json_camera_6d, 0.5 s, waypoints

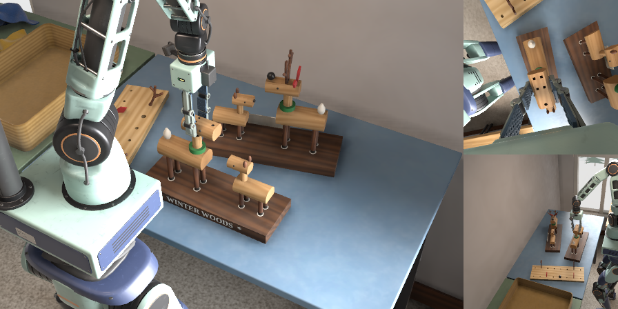R -83 -78 1502, 2 74 67, 50 -59 63, 42. Base. Camera 1208, -2 -73 -68
{"arm": {"position": [-0.083, -0.078, 1.502], "rotation": [-0.865, -0.324, 0.382, 0.501, -0.590, 0.634], "gripper": 0.042}, "base": [0.000, 0.000, 0.000]}

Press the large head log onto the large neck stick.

{"arm": {"position": [-0.083, -0.073, 1.507], "rotation": [-0.861, -0.329, 0.387, 0.507, -0.590, 0.628], "gripper": 0.032}, "base": [0.000, -0.001, 0.000]}
